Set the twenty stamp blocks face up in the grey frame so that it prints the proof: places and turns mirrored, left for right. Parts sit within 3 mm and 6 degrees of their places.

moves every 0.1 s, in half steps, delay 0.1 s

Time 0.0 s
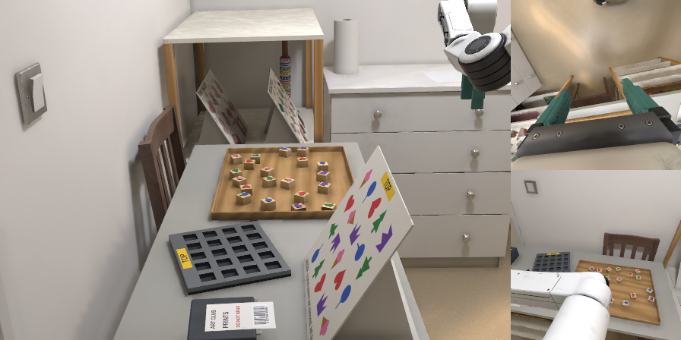C521 R639607635500600500493500400094e618564556

hold
B501500500
B503499500
B507498500
B511497500
B514496500
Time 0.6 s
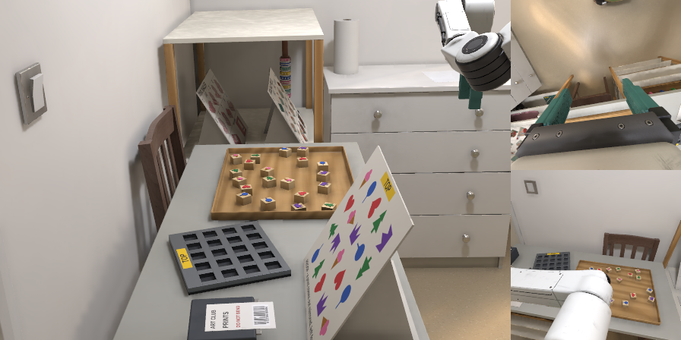C521 R636607636500600500493500400094e615564557

B517495500
B520494500
B523493500
B525492500
B528491500
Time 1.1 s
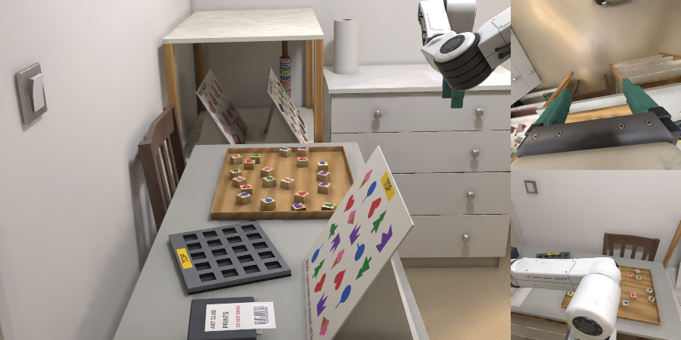C521 R625607640500600500493500400094e603564562

B531491500
B533490500
B534490500
B536489500
B537489500
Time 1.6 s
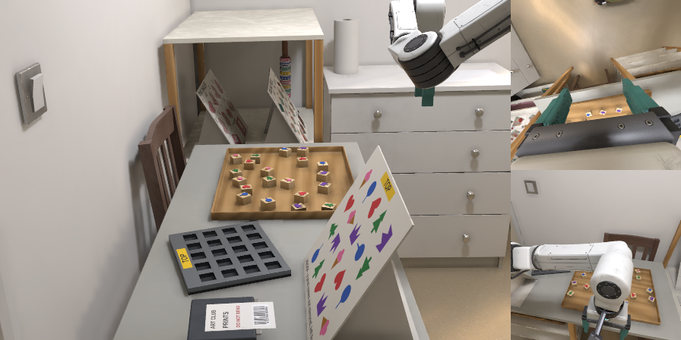C521 R606607647500600500493500400094e585564569

B538489500
B539488500
B539488500
B539488500
B539488500
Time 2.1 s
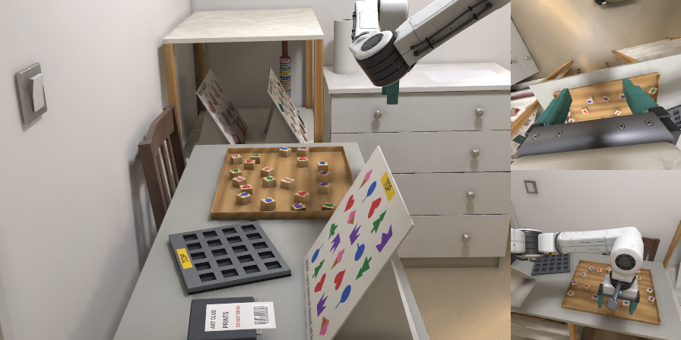C521 R585607655500600500493500400094e564564577

B539489500
B538489500
B537489500
B535489500
B533490500
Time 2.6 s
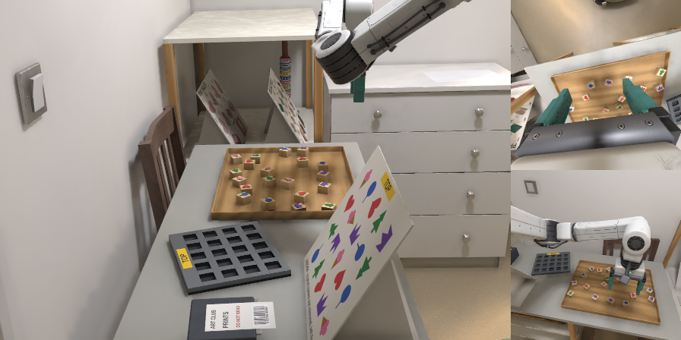C521 R565607663500600500493500400094e543564584

B532491500
B530491499
B527492500
B524493500
B521494500
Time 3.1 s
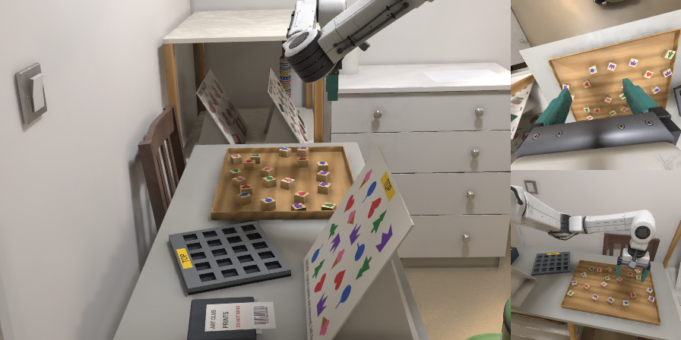C521 R549607669500600500493500400094e528564590

B518494500
B515495500
B512497500
B509498500
B505498500
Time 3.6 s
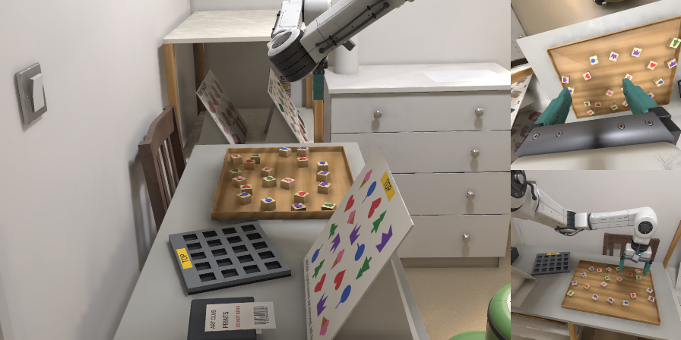C521 R541607671500600500493500400094e520564593

hold
hold
hold
hold
hold
R500510500e500512500
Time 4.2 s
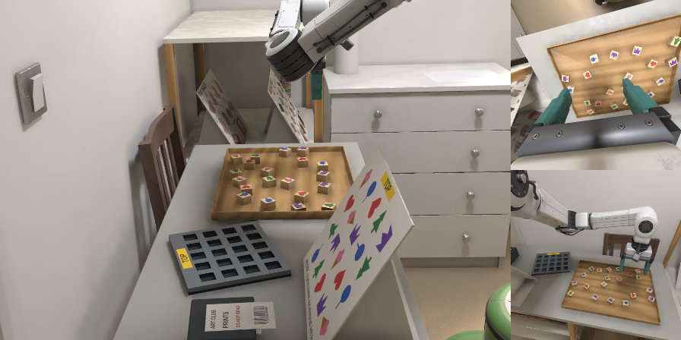C521 R541607672500600500493500400094e520564593

R500528500e500528500
R500544500e501542499
R500548500e501546499
R500546500e501546499
R500538500e499540501
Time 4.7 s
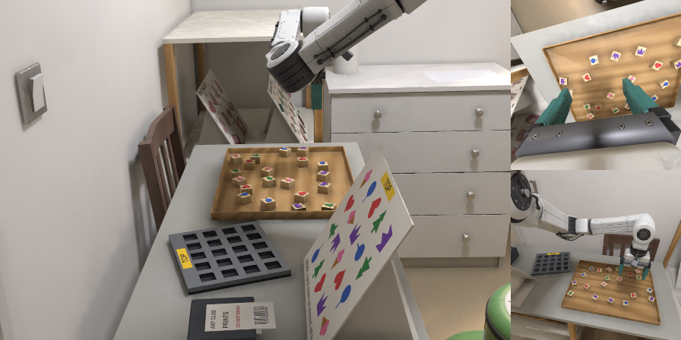C521 R541616672500600500493500400094e520574593

R500522500e496528501
hold
hold
hold
hold
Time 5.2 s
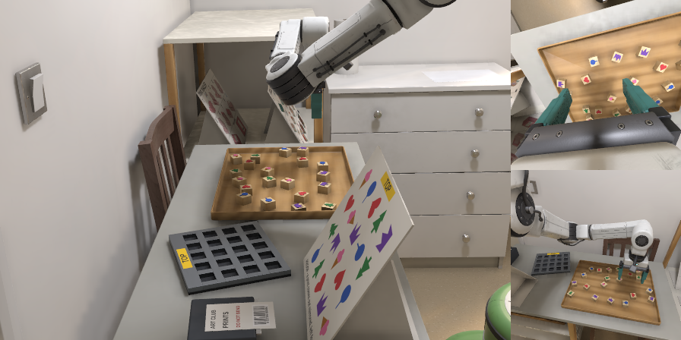C521 R541620672500600500493500400094e520577594

hold
E509508
E532529
E560556
E578573
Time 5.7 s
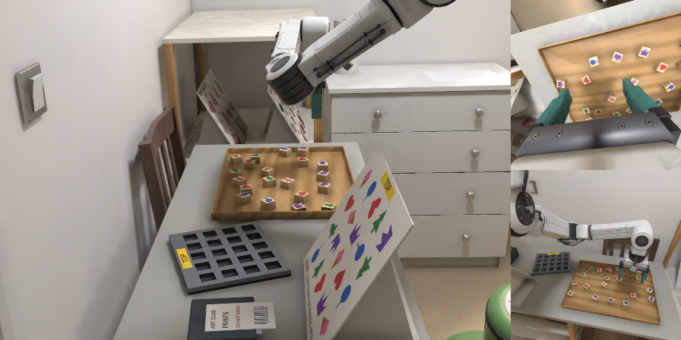C521 R541620672500600500493500400094e520577593

E575571
E552549
hold
hold
hold
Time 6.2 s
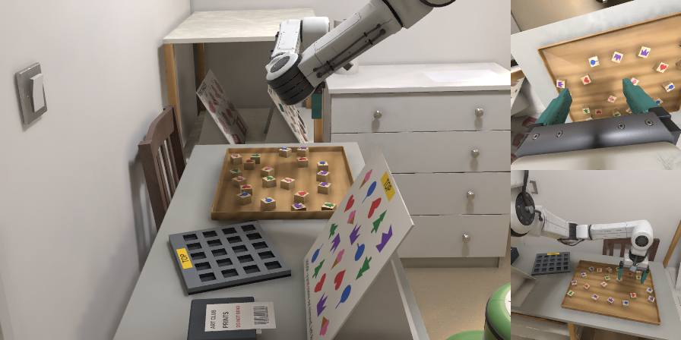C521 R541620672500600500493500400094e520577593

hold
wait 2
R483504510500500500460e488482503
R462510519500500500460e480466509
R441518530500500500460e482470514
R427522539e489480520
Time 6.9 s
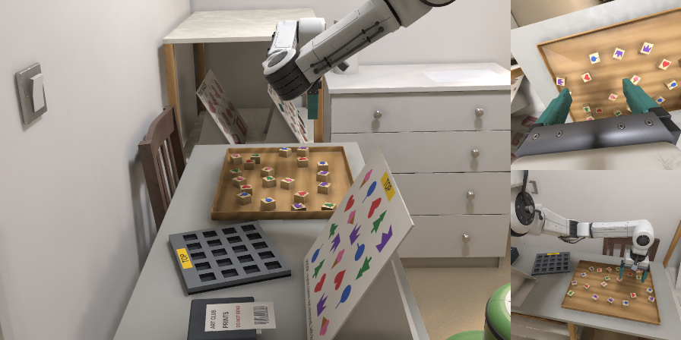C521 R536622675500600500493500400094e517573595

R415528544e492484527
R407534547500500500460e496482535
R405542546501500502460e503490542
R408548545e512500547
R417562541
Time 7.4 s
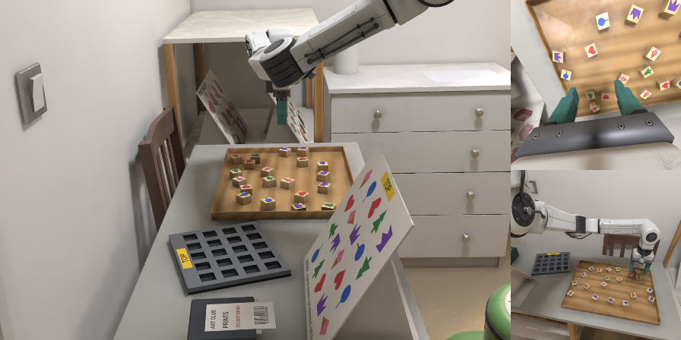C521 R512631687500600499493499400058e517569606

R425570538
R443572529
R462566519
R482552508
R493534503
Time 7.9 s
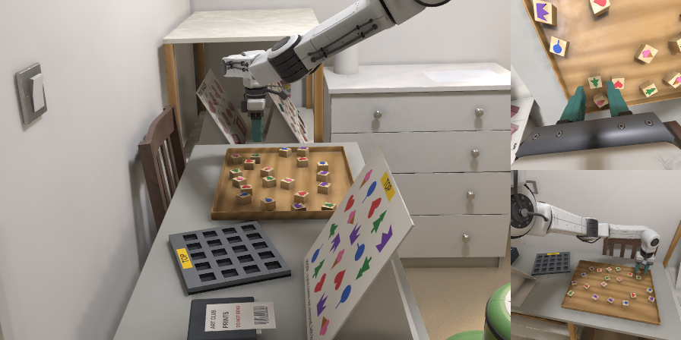C521 R497649694500600500493500400040e522571619

R499518503
hold
hold
hold
hold
R500514500
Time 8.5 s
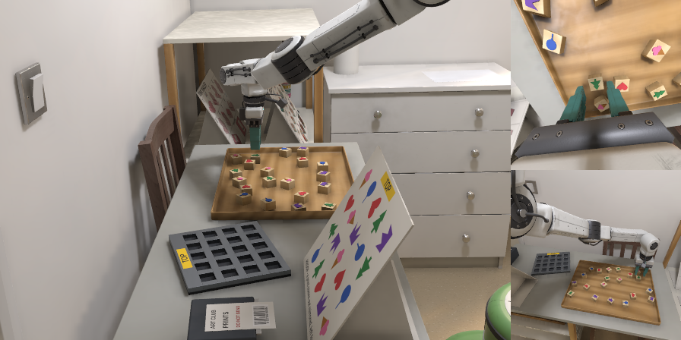C521 R496652695500600500493500400040e523571620

R498530501
R500536500
R500532500
R500524500
R500516500
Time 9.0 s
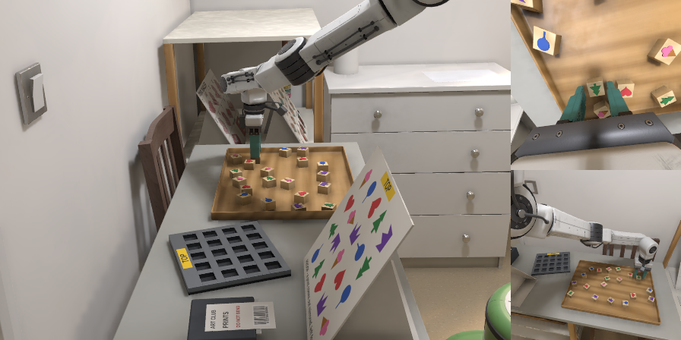C521 R496660695500600500493500400040e526573623

hold
hold
hold
hold
hold
R501500502e493488505
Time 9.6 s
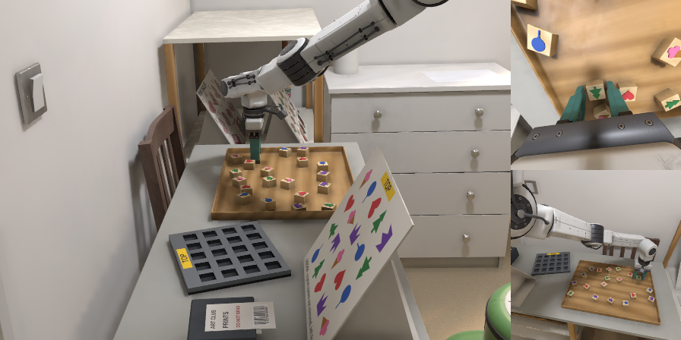C521 R496661695500600500493500400040e527573623

Re490482507
Re491482504
Re491484504
hold
hold
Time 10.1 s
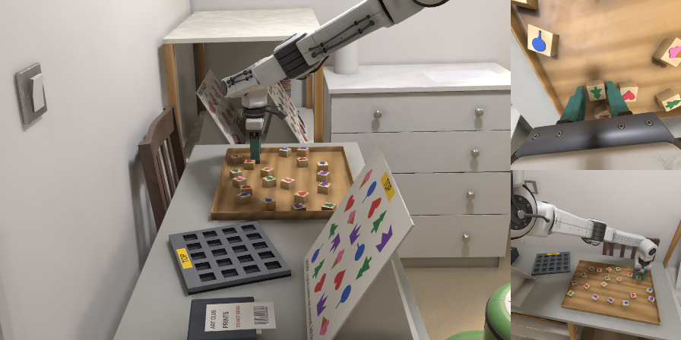C521 R496661695499600500493500400040e524569625

Re498494501
hold
hold
hold
R502500499499500498460
hold
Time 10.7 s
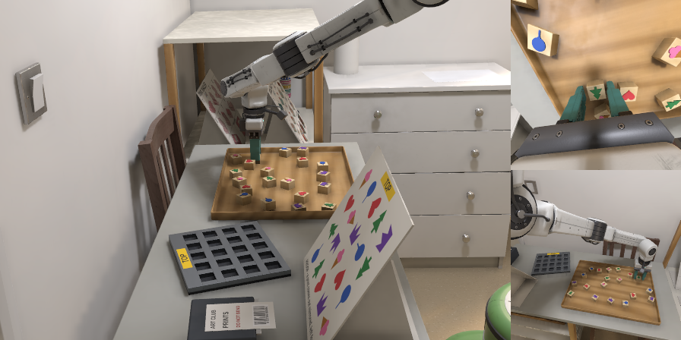C521 R496661695500600500493500400040e524569625

hold
hold
hold
hold
R499488498
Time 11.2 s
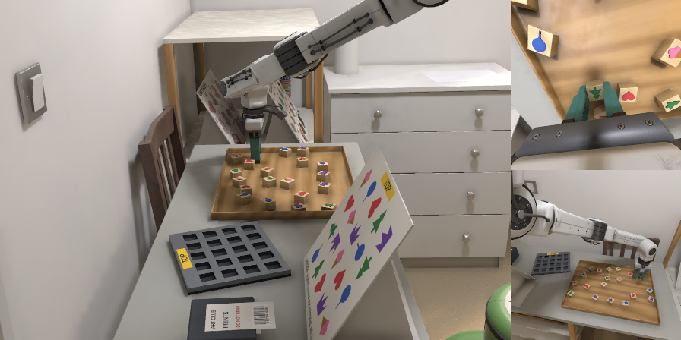C521 R496661695500600500493500400029e524569625

R499468498
R498446495
R496430482501496502500
R490422458503494503500e452472425
R487426425503494501500e450472397
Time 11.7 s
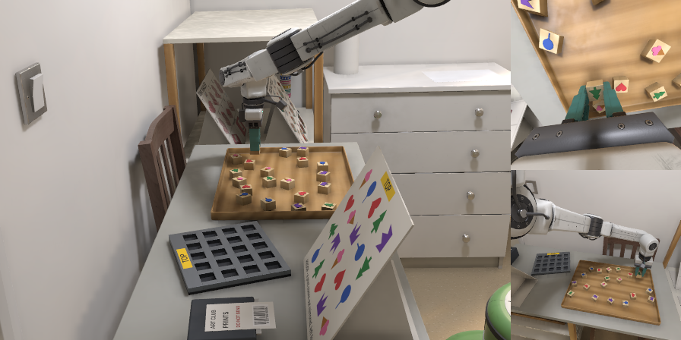C521 R495649692499600501494501400029e516564614

R483436398501494502500e458478381
R480450386501494502500e470484373
R479460383501494502500e482484375
R479468378501492502500e493488376
R480472375501492502500e503488378
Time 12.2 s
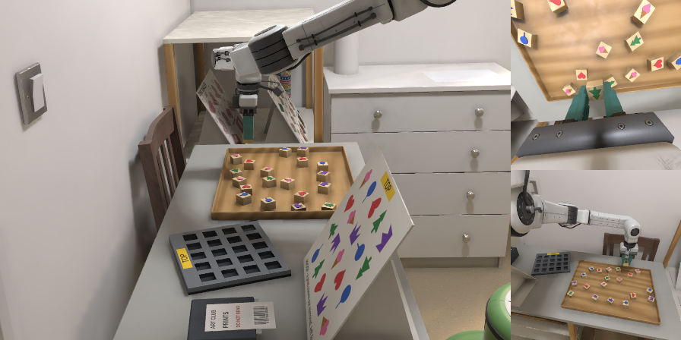C521 R490635665496600503500503400029e509559580

R478476376501494502500e513488381
R478480376501494502500e521488384
R478484376501494502500e529488387
R478486376501494502500e536486392
R478488376501494502500e543486398
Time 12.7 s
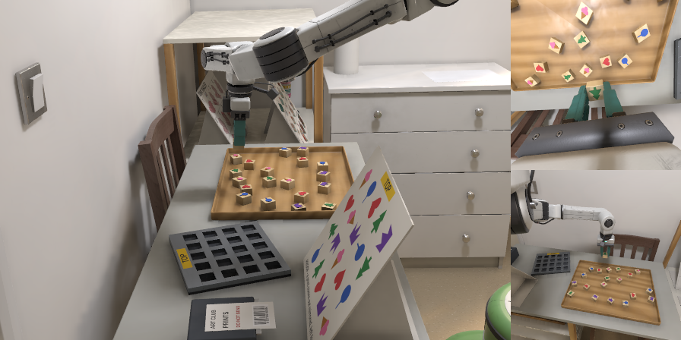C521 R484629632493600504506504400029e515555549

R478490376503494501500e549488402
R478494376503494501500e552488409
R478498376501494502500e557490416
R478502376501494502500e557492427
R478508376502492504500e562494431
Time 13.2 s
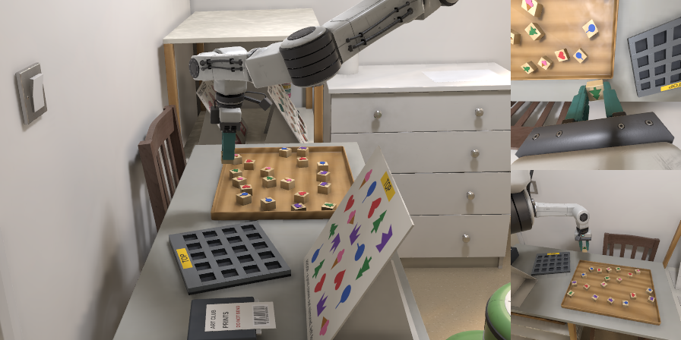C521 R478627598491599505511506401029e529553526

R478512376502492504500e561498440
R478516376502494504500e559502450
R479522378501494502500e554504459
R479526378501494502500e549508467
R480530380502494504500e545512474
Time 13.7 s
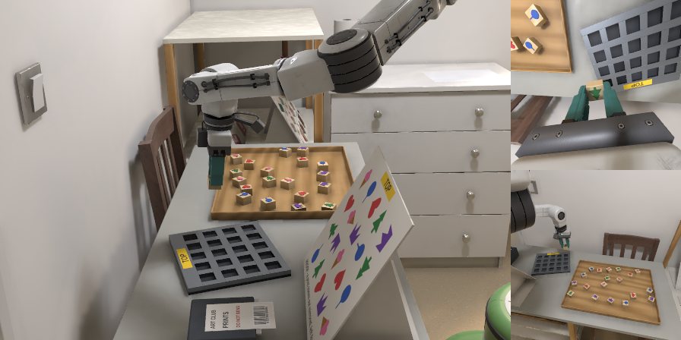C521 R472632565489599507517508402029e544553513

R480538384503494503500e538518483
R481550388503494503500e530528493
R483558402502492504500e519532503
R489560431502492504500e509532509
R493554459502494504500
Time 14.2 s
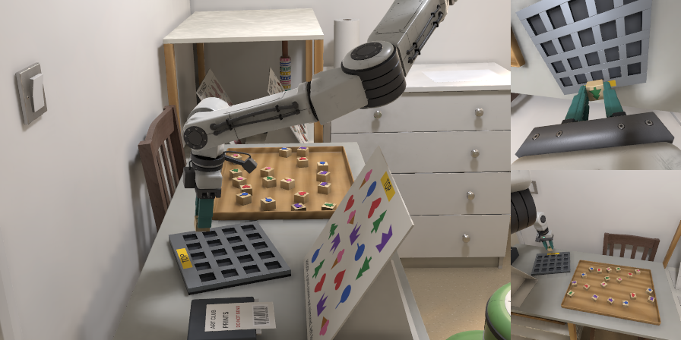C521 R467645536486599509523512403029e551561512

R496540480502494504500
R497524493
R499510498500498500500
hold
hold
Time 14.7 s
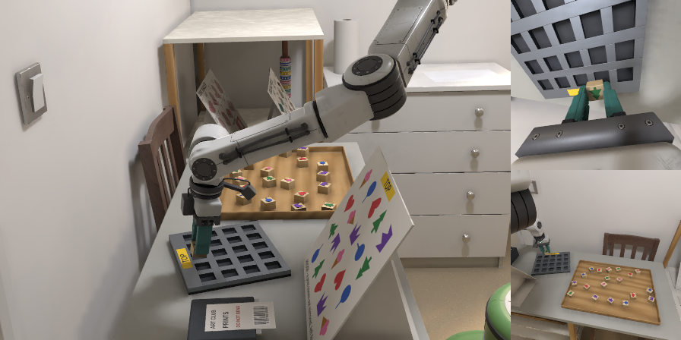C521 R467653532484598509526513404029e552564513

hold
hold
R506502493502498499500
R510506487503498497500
R508516488
R503522497499500498500
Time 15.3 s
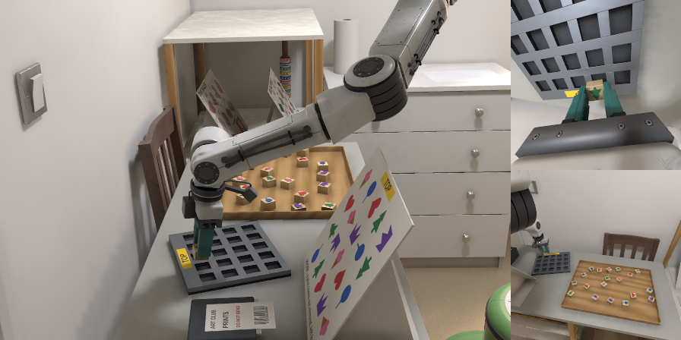C521 R468654530486598510527514405029e552565514

R500522500
R500514500
R504508498
R505504498
R505502498499500498500
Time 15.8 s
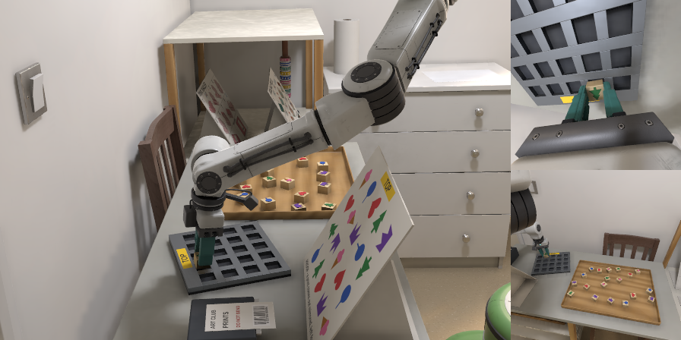C521 R468658530486599510527513405029e552567515

R504502498497500493500
R502504499493500488500
R501506502490500483500
R499506503489500481500
R499508503491500480500
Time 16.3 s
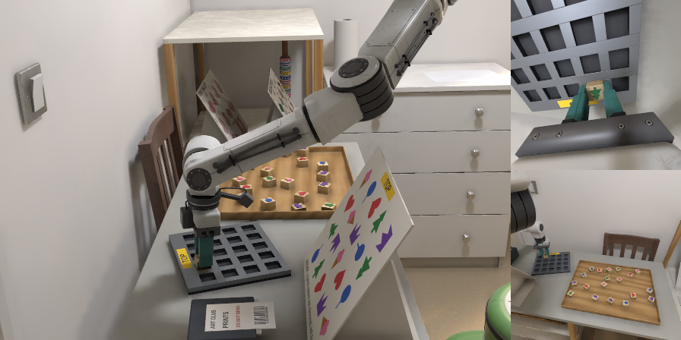C521 R468659530497600503528504404029e544565519

R499508503
R499508503498500496500
hold
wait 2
R500500500500500500511
hold
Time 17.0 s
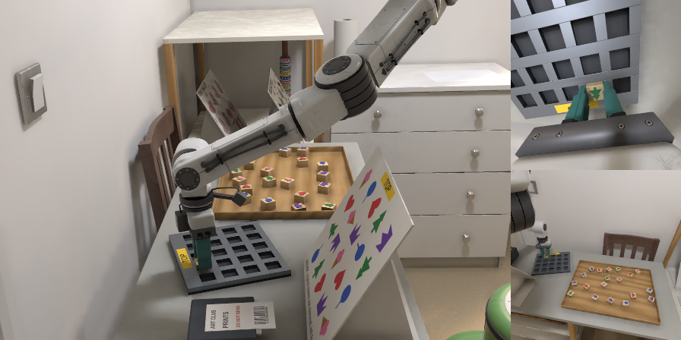C521 R468661530503600501529500404029e540566522

hold
hold
hold
hold
R500488500500502500500
